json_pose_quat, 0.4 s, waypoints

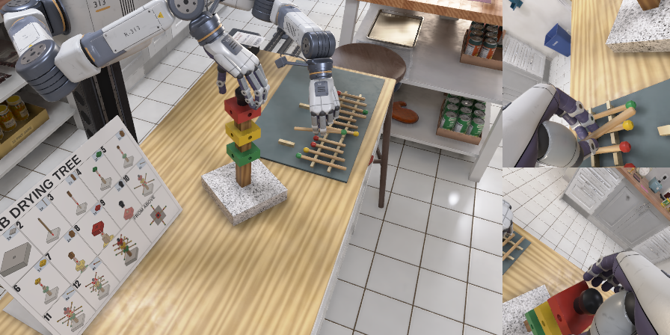R 668 -49 315, 0 0 -100, 94 33 0, 74, tips 15 3 124, 21 91 125, 4 91 126, -13 92 122, -27 91 109. L 720 202 96, 13 11 -99, -65 76 0, 3, tips 14 -38 124, 24 -56 126, 5 -57 125, -10 -43 56, -22 -42 51. Base. Camera 1229 -622 882, -48 52 -70, 73 68 1
{"right": {"position": [0.668, -0.049, 0.315], "rotation": [0.000, 0.578, 0.816, -0.001], "gripper": 0.074, "thumb": [0.015, 0.003, 0.124], "index": [0.021, 0.091, 0.125], "middle": [0.004, 0.091, 0.126], "ring": [-0.013, 0.092, 0.122], "little": [-0.027, 0.091, 0.109]}, "left": {"position": [0.720, 0.202, 0.096], "rotation": [0.080, -0.344, 0.935, 0.029], "gripper": 0.003, "thumb": [0.014, -0.038, 0.124], "index": [0.024, -0.056, 0.126], "middle": [0.005, -0.057, 0.125], "ring": [-0.010, -0.043, 0.056], "little": [-0.022, -0.042, 0.051]}, "base": [0.000, 0.000, 0.000]}

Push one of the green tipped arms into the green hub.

{"right": {"position": [0.671, -0.047, 0.309], "rotation": [0.000, 0.731, 0.683, 0.000], "thumb": [0.015, 0.002, 0.124], "ring": [-0.013, 0.093, 0.122], "little": [-0.027, 0.093, 0.108]}, "left": {"position": [0.715, 0.160, 0.115], "rotation": [0.078, -0.434, 0.897, 0.037], "gripper": 0.000, "thumb": [0.018, -0.062, 0.114], "index": [0.021, -0.041, 0.119], "middle": [0.006, -0.048, 0.120]}}
